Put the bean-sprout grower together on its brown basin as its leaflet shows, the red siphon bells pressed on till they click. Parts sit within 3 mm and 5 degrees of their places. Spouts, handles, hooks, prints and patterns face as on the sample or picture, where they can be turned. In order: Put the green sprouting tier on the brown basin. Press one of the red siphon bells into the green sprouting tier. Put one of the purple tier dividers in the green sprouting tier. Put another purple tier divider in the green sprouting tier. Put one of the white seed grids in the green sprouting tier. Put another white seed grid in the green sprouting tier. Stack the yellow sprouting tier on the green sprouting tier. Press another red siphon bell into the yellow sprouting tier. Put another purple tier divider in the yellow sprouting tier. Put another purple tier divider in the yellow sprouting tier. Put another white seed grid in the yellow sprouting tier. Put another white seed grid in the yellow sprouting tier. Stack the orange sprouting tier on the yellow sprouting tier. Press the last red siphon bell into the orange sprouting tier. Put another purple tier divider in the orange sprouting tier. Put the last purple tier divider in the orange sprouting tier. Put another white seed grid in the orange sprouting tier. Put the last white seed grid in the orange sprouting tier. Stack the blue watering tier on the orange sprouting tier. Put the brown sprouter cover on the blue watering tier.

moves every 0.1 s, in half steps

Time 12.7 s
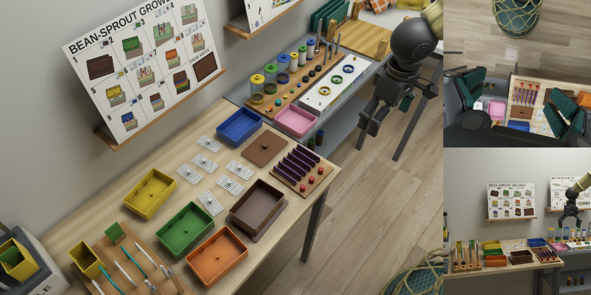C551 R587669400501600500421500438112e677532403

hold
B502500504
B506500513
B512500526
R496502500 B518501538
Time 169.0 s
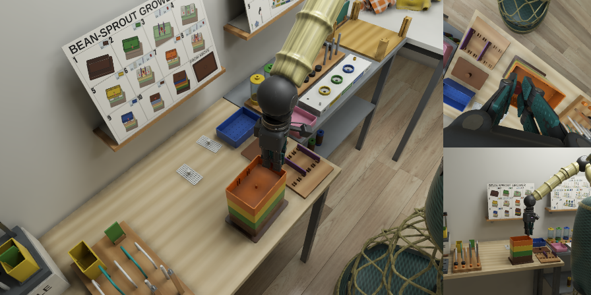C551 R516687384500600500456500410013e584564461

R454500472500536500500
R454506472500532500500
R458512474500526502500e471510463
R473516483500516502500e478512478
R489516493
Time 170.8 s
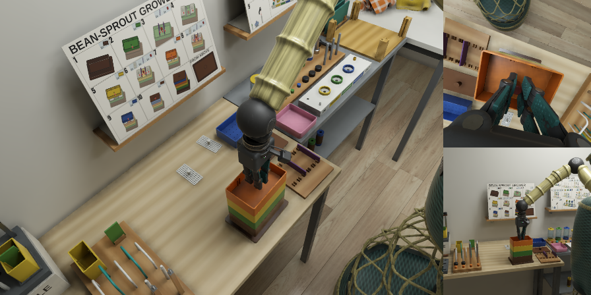C551 R506697378500600500435500424013e573568448

R500522500e490514501
R500518498
R502518500
R500518500
R500520500
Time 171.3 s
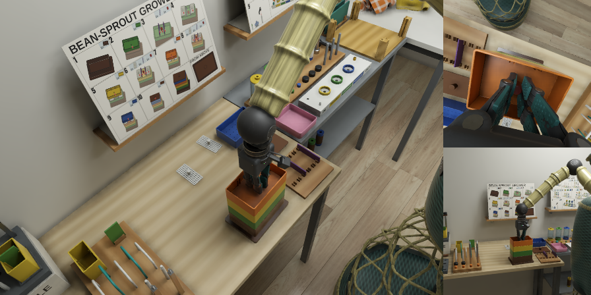C551 R506701378500600500435500424013e571570447

R500524500
R500530500
R500530500
R500528500
R500518500
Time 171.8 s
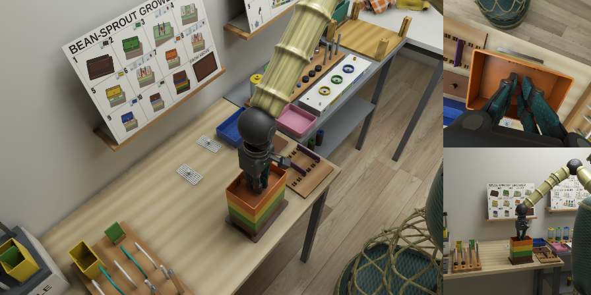C551 R506702378500600500435500424013e571570447

R500508500e497506506
R500500500
R500494500
hold
R500494498
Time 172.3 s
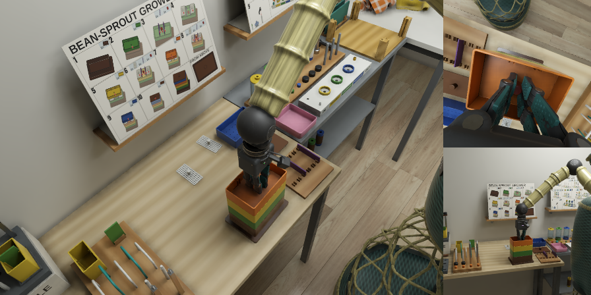C551 R506701378500600500435500424013e571570447

hold
hold
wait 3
R500502500
R502504500500500500511
R502504500
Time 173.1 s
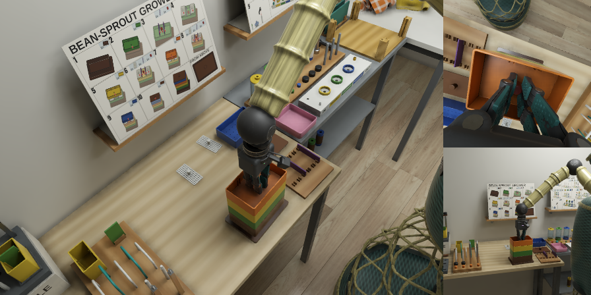C551 R506702378500600500435500424013e571570447

hold
R500500500
hold
hold
R500488500
R500474500
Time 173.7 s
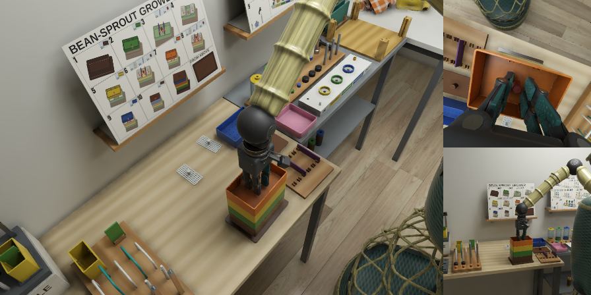C551 R506701378500600500435500424024e571570447

R502460500e517486512
R504452502
R513456513
R527468529500500500490
R548482549500502500500e546478545
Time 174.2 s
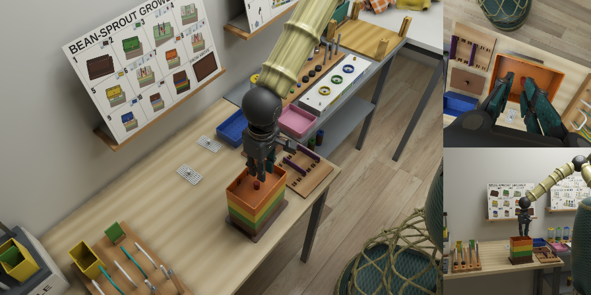C551 R510690382500600500435500424018e579564452

R562494564500504500500e553480555
R570510571500506500500e553482555
R570528567500506498500
R562550562500504498500
R551566555500504498500e509510527
